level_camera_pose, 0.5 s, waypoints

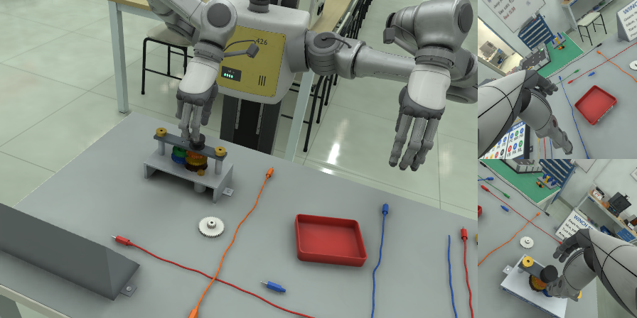R -36 489 735, 0 100 0, -36 0 -93, 52, tips 13 17 134, 25 85 135, 7 85 135, -10 43 71. L 349 402 614, 0 100 0, 27 0 96, 104, tips 9 10 133, 25 -112 135, 6 -113 135, -11 -113 131. Camera 648, 7 61 79, 99 -11 0
R491622434500600500464500407052t500500500i500500500m500500500r500500500 L587601404500600500527500596104t500500500i500500500m500500500r500500500

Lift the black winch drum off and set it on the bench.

R491631434500600501464501407052t500499500i500501500r500500501 L587601403500600500527500596104
